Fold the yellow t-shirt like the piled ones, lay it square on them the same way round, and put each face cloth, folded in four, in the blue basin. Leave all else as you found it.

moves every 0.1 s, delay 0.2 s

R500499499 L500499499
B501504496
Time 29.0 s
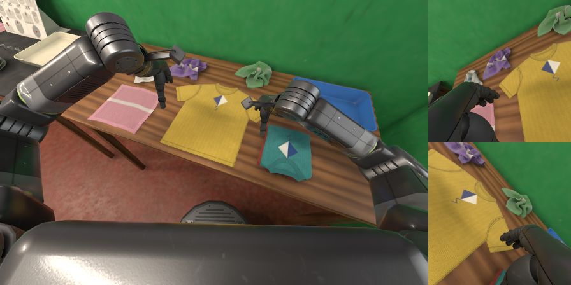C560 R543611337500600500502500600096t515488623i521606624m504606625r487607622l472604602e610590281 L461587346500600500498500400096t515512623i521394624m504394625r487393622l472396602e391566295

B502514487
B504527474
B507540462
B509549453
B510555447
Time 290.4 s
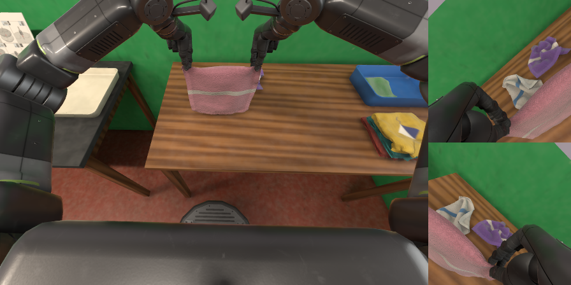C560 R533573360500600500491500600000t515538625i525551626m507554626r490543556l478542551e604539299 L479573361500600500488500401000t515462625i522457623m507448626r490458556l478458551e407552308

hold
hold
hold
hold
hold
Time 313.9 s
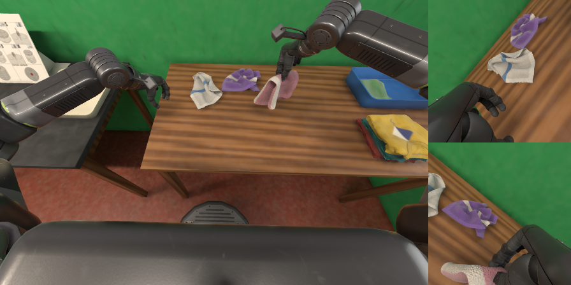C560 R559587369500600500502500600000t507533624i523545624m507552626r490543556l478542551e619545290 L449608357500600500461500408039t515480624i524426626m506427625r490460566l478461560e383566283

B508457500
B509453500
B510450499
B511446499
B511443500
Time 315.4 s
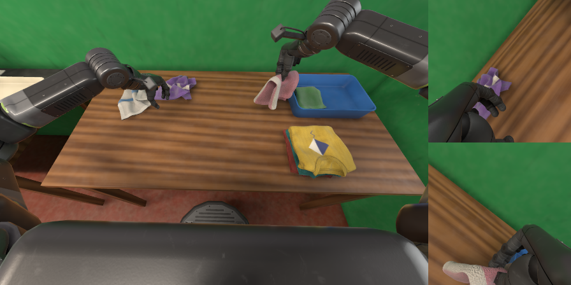C560 R559588369500600500502500600000t507533624i523545624m507552626r490543556l478542551e620545290 L449608357500600500461500408039t515480624i524426626m506427625r490460566l478461560e384566283

B513432500
B513434500
B513437500
B512439499
B511443500
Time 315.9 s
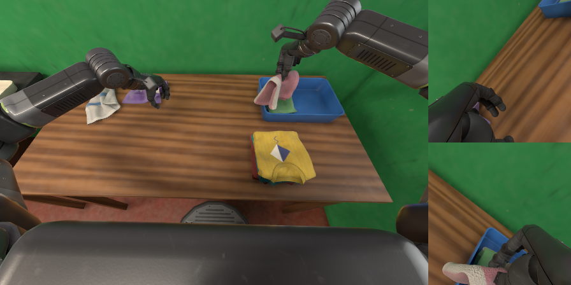C560 R559588369500600500502500600000t507533624i523545624m507552626r490543556l478542551e619545290 L449608357500600500461500408039t515480624i524426626m506427625r490460566l478461560e383566283

B511446500
B510451500
B510453499
B509459500
B507463500
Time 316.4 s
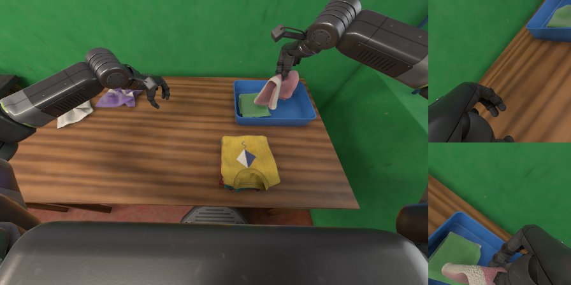C560 R559588369500600500502500600000t507533624i523545624m507552626r490543556l478542551e618545290 L449608357500600500461500408039t515480624i524426626m506427625r490460566l478461560e382566283

B506469500
B505473500
B504479500
B503485500
B502490500
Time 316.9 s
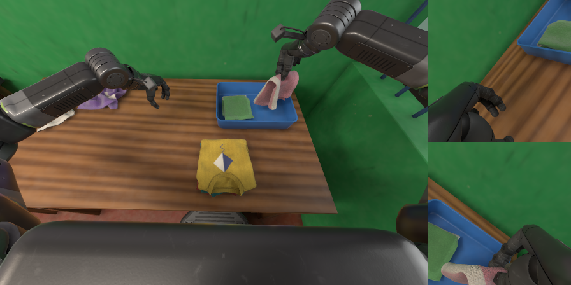C560 R559588369500600500502500600000t507533624i523545624m507552626r490543556l478542551e616545290 L448608357500600500461500408039t515480624i524426626m506427625r490460566l478461560e380566282

hold
hold
hold
hold
hold
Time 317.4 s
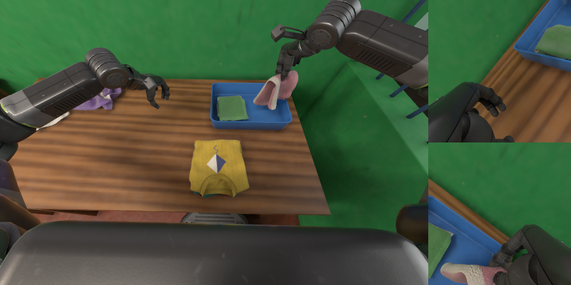C560 R559587369500600500502500600000t507533624i523545624m507552626r490543556l478542551e616545290 L448608357500600500462500408039t515480624i524426626m506427625r490460566l478461560e380566282

hold
hold
hold
hold
hold
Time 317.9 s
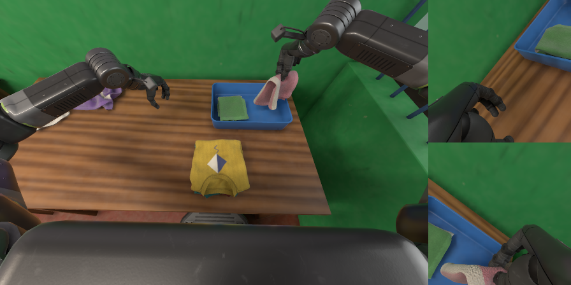C560 R559588369500600500502500600000t507533624i523545624m507552626r490543556l478542551e616545290 L449608357500600500461500408039t515480624i524426626m506427625r490460566l478461560e380566282

hold
hold
hold
hold
hold
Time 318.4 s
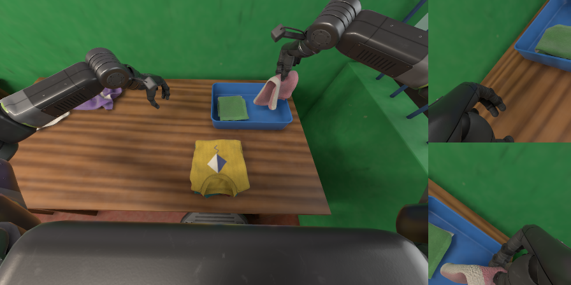C560 R559588369500600500502500600000t507533624i523545624m507552626r490543556l478542551e616545290 L449608357500600500461500408039t515480624i524426626m506427625r490460566l478461560e380566282

hold
R501503501499500500500
R501509503498500500500
R502516505497500500500
R502520505496500500500
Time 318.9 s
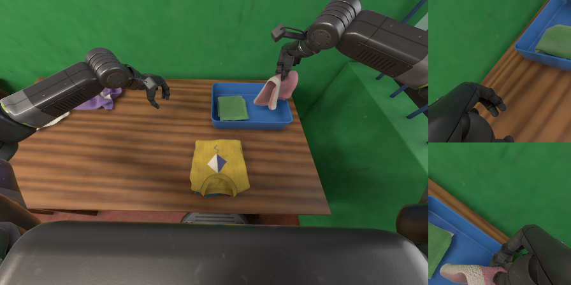C560 R559588370500600499502501600000t507533624i523545624m507552626r490543556l478542551e616546290 L449608357500600500461500408039t515480624i524426626m506427625r490460566l478461560e380566282

R502525504494500500500
R501527502493499500500
R501528498491499500500
R501527494489500500500
R501525490489501500500
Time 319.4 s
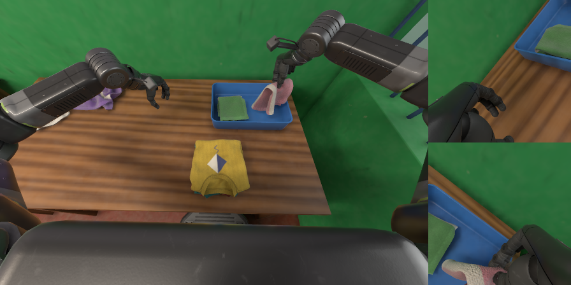C560 R560600371500599489501511599000t507533624i523545624m507552626r490543556l478542551e613550293 L449608357500600500461500408039t515480624i524426626m506427625r490460566l478461560e380566282

R499520488491500500500e497504502
R500514487494500500500e499501501
R500508489495500500500
R500503492
R500500497
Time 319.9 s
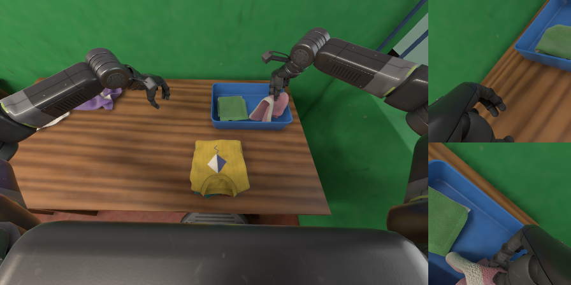C560 R560611366500597474501526597000t507533624i523545624m507551626r490543556l478542551e611553294 L449608357500600500461500408039t515480624i524426626m506427625r490460566l478461560e380566282

hold
hold
hold
R500501501
R500503505499500500500
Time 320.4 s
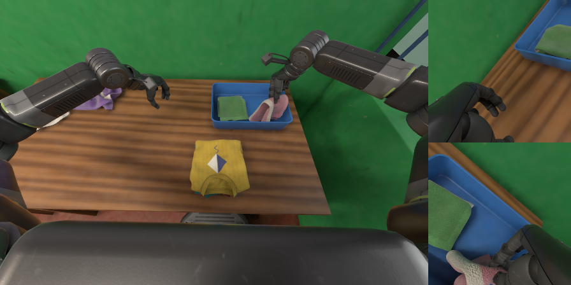C560 R560612365500596472501528596000t507533624i523545624m507551626r490543556l478542551e611553294 L449608357500600500461500408039t515480624i524426626m506427625r490460566l478461560e380566282

R501507509498500500500
R501509513498500500500
R500511515497500500500
R500511517497500500500
R500512518496500500500
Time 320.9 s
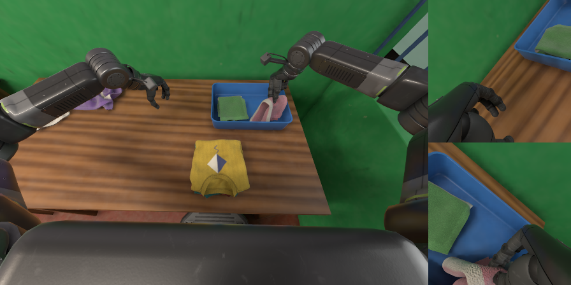C560 R560615369500595470501530595000t507533624i523545624m507551626r490543556l478542551e607555298 L449608357500600500461500408039t515480624i524426626m506427625r490460566l478461560e380566282

R500512518495500500500
R500512518494500500500
R501513518494500500500
R501514517494500500500
R501515516494500500500
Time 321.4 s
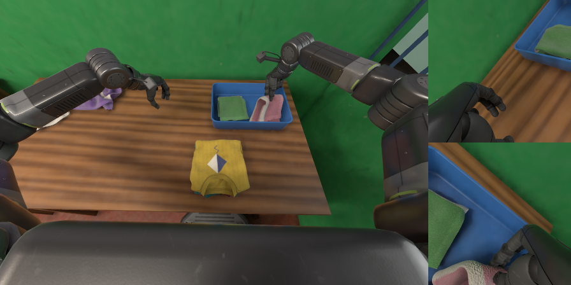C560 R560622379500592462501538592000t507533624i523545624m507551626r490543556l478542551e595559305 L449608357500600500461500408039t515480624i524426626m506427625r490460566l478461560e380566282

R500515514494500500500
R500513512494500499500
R501510509495500499500
R501508506497500500500
R501504502499501500500
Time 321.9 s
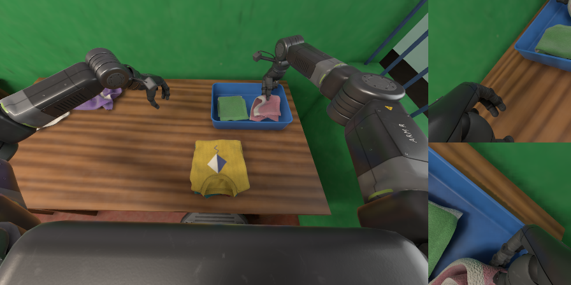C560 R560629386500588452500548588000t507533624i523545624m507551626r490543556l478542551e574563312 L449608357500600500461500408039t515480624i524426626m506427625r490460566l478461560e380566282

hold
hold
hold
hold
hold
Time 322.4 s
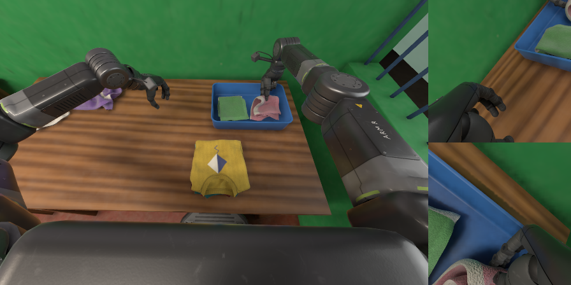C560 R560631387499587450501550587000t507533624i523545624m507551626r490543556l478542551e568563313 L449608357500600500461500408039t515480624i524426626m506427625r490460566l478461560e380566282

hold
R501498497
hold
hold
R501499498
hold
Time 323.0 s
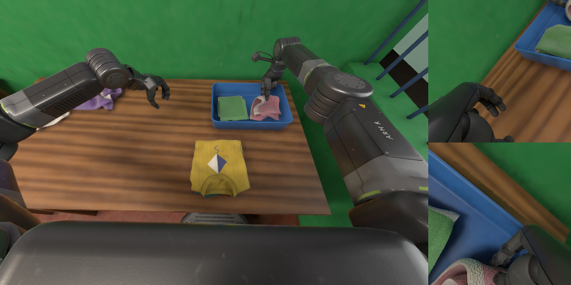C560 R560630387500587450501550587000t507533624i523544624m507551626r490543556l478542551e569563313 L449608357500600500461500408039t515480624i524426626m506427625r490460566l478461560e380566282

hold
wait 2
R500496496
R500494493501500500500
R501490489503500500500
R501488486504500500500
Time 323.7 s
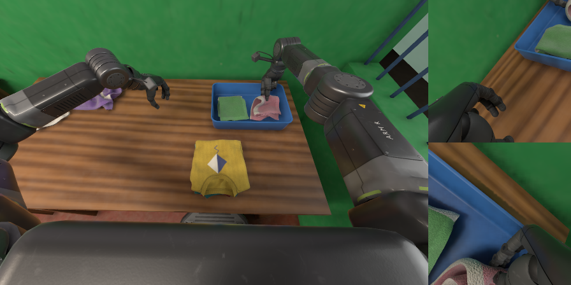C560 R560630386500587450501550587000t507533624i523545624m507551626r490543556l478542551e574563312 L449608357500600500461500408039t515480624i524426626m506427625r490460566l478461560e380566282

R501486484505500500500e541490487
R500486482505500500500
R500486480504500501500
R499487479503500501500
R500487478
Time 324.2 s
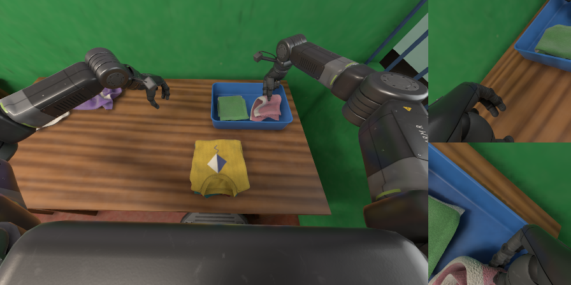C560 R560624380500590457501543590000t507533624i523545624m507552626r490543556l478542551e593559306 L449607357500600500461500408039t515480624i524426626m506427625r490460566l478461560e380566282

R500487477
R500489479
R500493485
R500499496498500500500
R500506506496500500500
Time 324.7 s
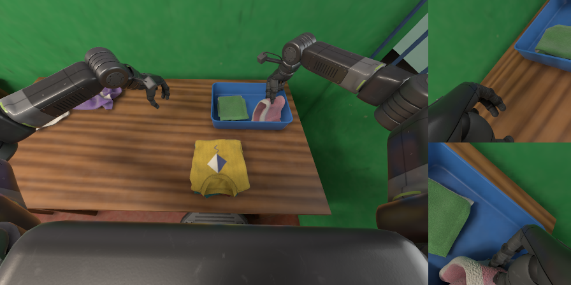C560 R560619371499591459501541591000t507533624i523545624m507552626r490543556l478542551e602556301 L449607357500600500461500408039t515480624i524426626m506427625r490460566l478461560e380566282

R500512514495500500500
R500516518495499500500
R500516518495500500500
R500515516496500500500
R501513513496500500500
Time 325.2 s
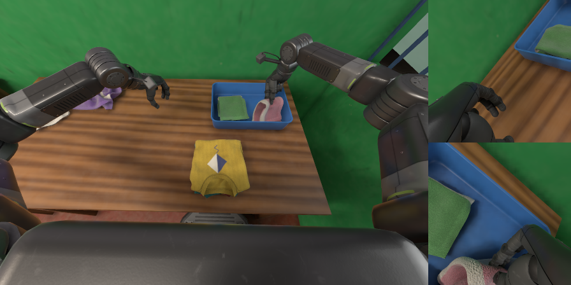C560 R560624375499588453501547588000t507533624i523545624m507551626r490543556l478542551e593560306 L449607357500600500461500408039t515480624i524426626m506427625r490460566l478461560e380566282

R501512511496500500500
R501508509
R500506506498500500500
R501503502
hold
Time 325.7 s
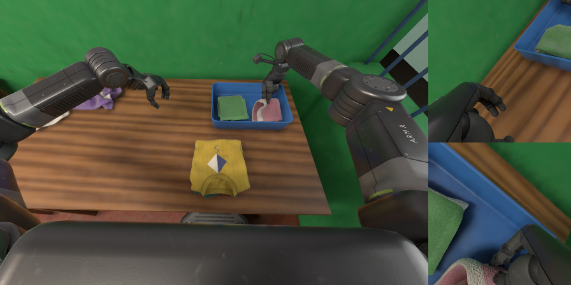C560 R560630381499585447501553585000t507533624i523545624m507551626r490543556l478542551e580563311 L449607357500600500461500408039t515480624i524426626m506427625r490460566l478461560e380566282

hold
hold
R499500500
R498502501
R497504501
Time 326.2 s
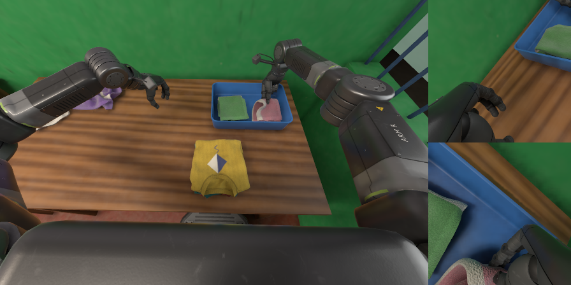C560 R560631381499585447501553585000t507533624i523545624m507551626r490543556l478542551e578563311 L449607357500600500461500408039t515480624i524426626m506427625r490460566l478461560e380566282

R499503500
R499501499
hold
hold
Rt511537485
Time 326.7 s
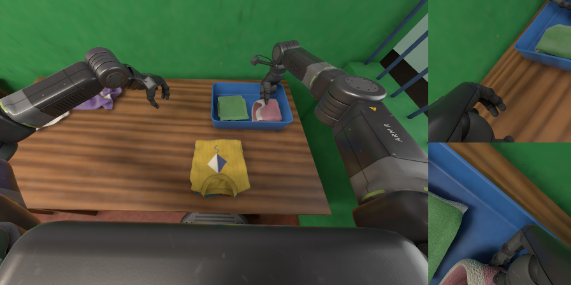C560 R559632382499585447501553585000t507533624i523545624m507551626r490543556l478542551e576564312 L449607357500600500461500408039t515480624i524426626m506427625r490460566l478461560e380566282

Rt510526490i498496497m499490493r500499502l500499501
Rt508505498i502514502m500508498r500499504l500499503
Rt508489501i502525502m499518499r500496507l501497506
Rt508485501i502524501m499518499r500498508l501498507
Rt505483501i499520499m498516500
Rt501493500i499508499m499507500
Rt500499500i499501500m500501500l500500501
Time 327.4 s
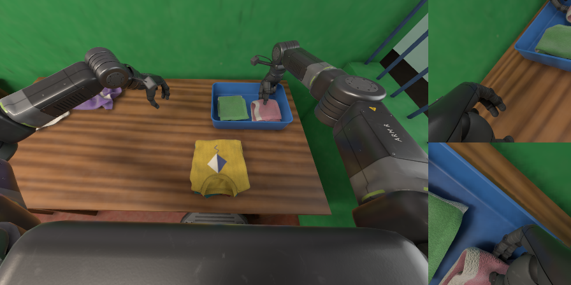C560 R559632382499585447501553585030t515524624i525569626m507570625r490540564l479539558e576564312 L449607357500600500461500408039t515480624i524426626m506427625r490460566l478461560e380566282

Rr500500501l500500501
Rt499501500
hold
hold
R501496499502500500500
R501491500503500500500
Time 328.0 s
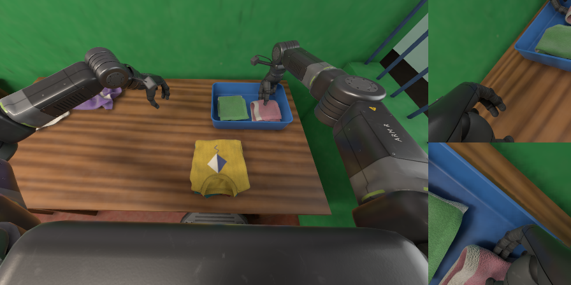C560 R559632382499585447501553585037t515521624i524573625m507573625r490540566l478539560e576564312 L449607357500600500461500408039t515480624i524426626m506427625r490460566l478461560e380566282

R501484500505500500500
R500479500506500500500e520487495
R500477499507500500500e521485496
R500477500507500500500
R500483500505500500500
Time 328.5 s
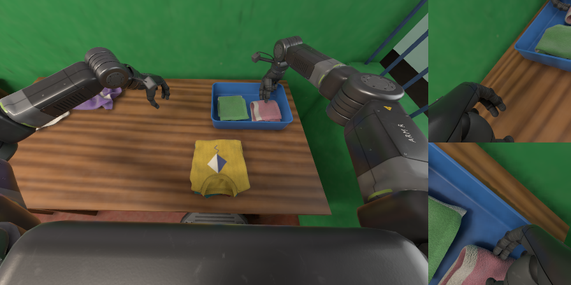C560 R559627383500588453501547588037t515521624i524573625m507573625r490540566l478539560e585560310 L449608357500600500461500408039t515480624i524426626m506427625r490460566l478461560e380566282

R501487500504500500500
hold
hold
R500499499
hold
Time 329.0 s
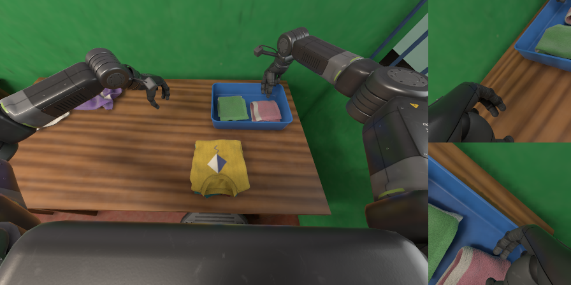C560 R559621384500591459501541591037t515521624i524573625m507573625r490540566l478539560e589557308 L449608357500600500461500408039t515480624i524426626m506427625r490460566l478461560e380566282

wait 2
R499492497503500500500
R498485495506500500500
R498477492510500500500
R498473487512500500500
R498473482514499500500
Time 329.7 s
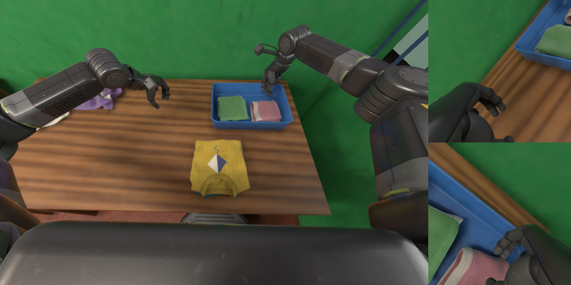C560 R558616382500594466501534594037t515521624i524573625m507573625r490540566l478539560e595555306 L449608357500600500461500408039t515480624i524426626m506427625r490460566l478461560e380566282

R498476477514498500500
R499482472512495501500e534492474
R500486468509491501500e531494474
R500489462508489501500e531496471
R500491457507489501500
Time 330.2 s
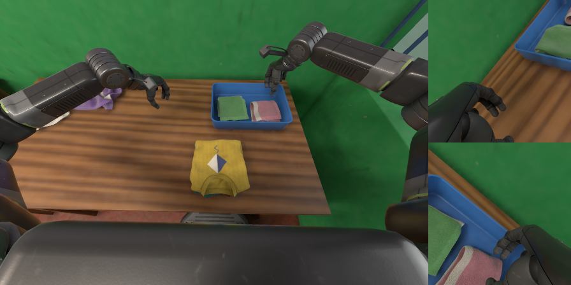C560 R558606372501599488494512599037t515521624i524573625m507573625r490540566l478539560e612550294 L449608357500600500461500408039t515480624i524426626m506427625r490460566l478461560e380566282

R501493455506489501500
R502495456505490501500
R502497463504492501500
R501498472503495501500
R500499484
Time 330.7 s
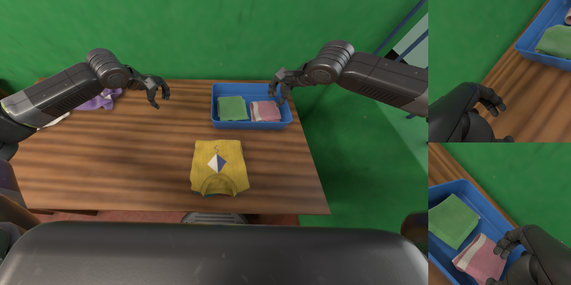C560 R558603353501600499478501597037t515521624i524573625m507573625r490540566l478539560e625551279 L449608357500600500461500408039t515480624i524426626m506427625r490460566l478461560e380566283

R500499493500499500500
R500499499
hold
hold
hold
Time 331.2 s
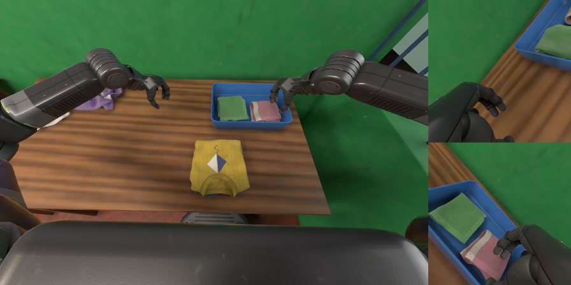C560 R558603349500600500475500597037t515521624i524573625m507573625r490540566l478539560e627551276 L449608357500600500461500408039t515480624i524426626m506427625r490460566l478461560e380566283

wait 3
R499499500 B500502500
B500506500
R499499499 B500511500
B500518501
B499524501
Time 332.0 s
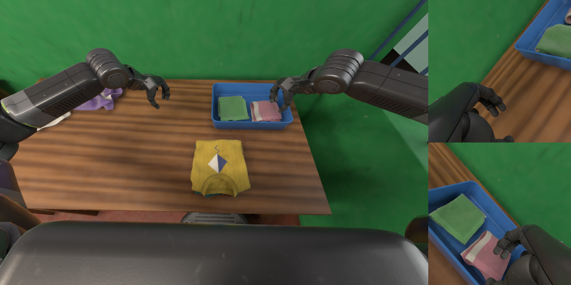C560 R558603349500600500475500597037t515521624i524573625m507573625r490540566l478539560e626551276 L448608357500600500461500408039t515480624i524426626m506427625r490460566l478461560e379566283

B499530501
B499536500
B499541501
B499545501
B499550501
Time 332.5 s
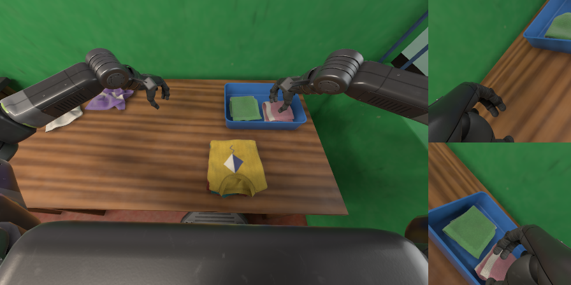C560 R558603349500600500475500597037t515521624i524573625m507573625r490540566l478539560e626551276 L448608357500600500461500408039t515480624i524426626m506427625r490460566l478461560e379566282

B499553501
B499557501
B499561501
B499564502
B499567502
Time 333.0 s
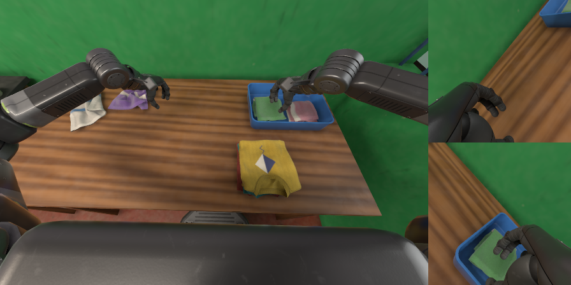C560 R558603349500600500475500597037t515521624i524573625m507573625r490540566l478539560e626551276 L449608357500600500461500408039t515480624i524426626m506427625r490460566l478461560e380566283

B499567502
B499569501
B498569501
B498570501
B499569502
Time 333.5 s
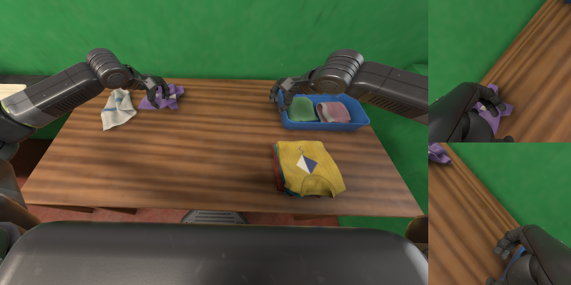C560 R558603349500600500475500597037t515521624i524573625m507573625r490540566l478539560e627551276 L449608357500600500461500408039t515480624i524426626m506427625r490460566l478461560e380566282

B499567502
B499565502
B499564501
B499561501
B498557501
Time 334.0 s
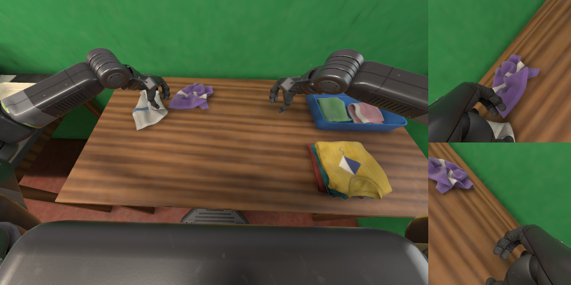C560 R558603349500600500475500597037t515521624i524573625m507573625r490540566l478539560e627551276 L449608357500600500461500408039t515480624i524426626m506427625r490460566l478461560e380566283

B499553502
B499549501
B499545501
B499540501
B500534501
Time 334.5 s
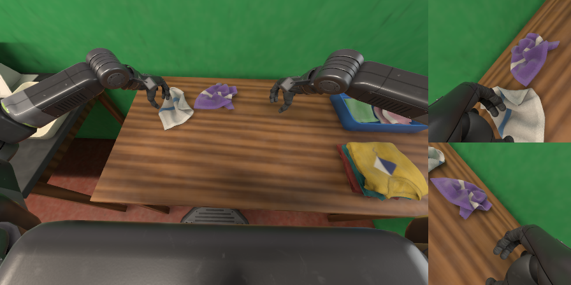C560 R559603349500600500475500597037t515521624i524573625m507573625r490540566l478539560e627551276 L449608357500600500461500408039t515480624i524426626m506427625r490460566l478461560e380566283

B500530500
B499524500
B499517501
B500511501
hold
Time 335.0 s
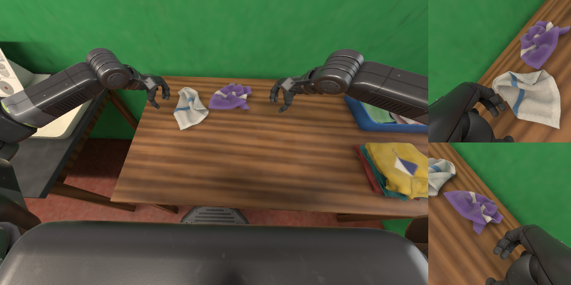C560 R559603349500600500475500597037t515521624i524573625m507573625r490540566l478539560e628551276 L449608357500600500461500408039t515480624i524426626m506427625r490460566l478461560e381566283

hold
hold
hold
hold
hold
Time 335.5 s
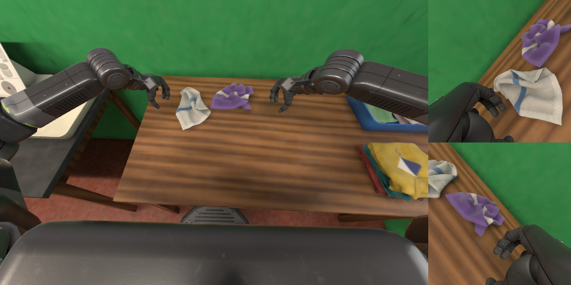C560 R558603349500600500475500597037t515521624i524573625m507573625r490540566l478539560e626551276 L449608357500600500461500408039t515480624i524426626m506427625r490460566l478461560e380566283

L502501498500497500500t500496500i499505500m500504500
L507503497501494500500
L512506496501491500500t500496500
L514509496501488500500t500493499i500504499m500503499r500500499l501500499
L516512495501485500500t500499500i500501500m501500500r501500500l501500500
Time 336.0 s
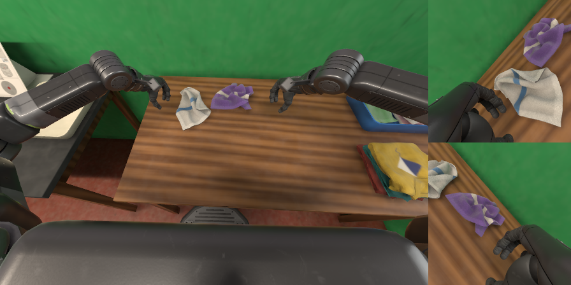C560 R558603349500600500475500597037t515521624i524573625m507573625r490540566l478539560e627551276 L451609357500600501468501405032t515477624i523430626m506430625r490460566l478461560e381567284

L516514494501483500500t500497499i500503499m500502499r501500500
L517516494501482500500t500502500i500499500m500499500r500500501
L516516494502482500500
L516516494502483499500t500502501m500499501
L514516494502483500500
